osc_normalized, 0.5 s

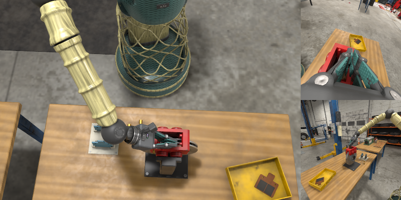R 863 -141 332, 22 79 -57, 96 -27 0, 4. Base. Camera 1100 -262 1435, -35 8 -93, 23 97 -1

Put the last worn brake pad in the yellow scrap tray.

[0.001, 0.000, 0.171, 0.000, 0.000, 0.000, 1.00, 0.000, 0.000, 0.000]
